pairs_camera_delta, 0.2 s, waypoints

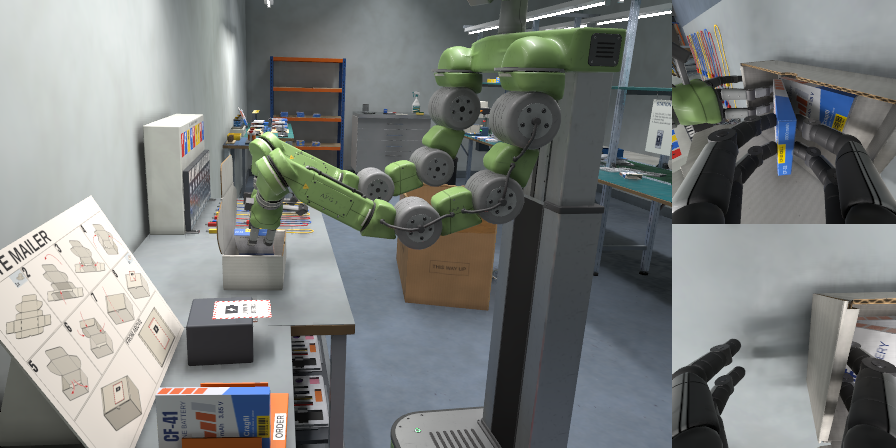R -204 48 1496, -10 95 28, 5 29 -96, 94, tips 18 -56 147, 18 54 147, -18 55 147, -18 -56 147. L -184 23 1317, -26 51 82, 2 85 -53, 13, tips 19 15 147, 18 -14 146, -18 -14 146, -18 16 147. Base. Camera 478, 3 -97 -26

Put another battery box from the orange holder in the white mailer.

R: position x=+0 y=+0 z=+0 rotation rx=-0.1 ry=+0.0 rz=+0.0 grip=+2 thumb thumb_x=+0 thumb_y=+0 thumb_z=+0 index index_x=+0 index_y=+2 index_z=+0 middle middle_x=+0 middle_y=+2 middle_z=+0 ring ring_x=+0 ring_y=+0 ring_z=+0 | L: position x=-1 y=+8 z=+8 rotation rx=-6.9 ry=+2.6 rz=-2.4 grip=+2 thumb thumb_x=+0 thumb_y=+1 thumb_z=-1 index index_x=+0 index_y=-2 index_z=+0 middle middle_x=+0 middle_y=-1 middle_z=+0 ring ring_x=+0 ring_y=+0 ring_z=-1 | base forward=+0 left=+0 turn_left=+0.0
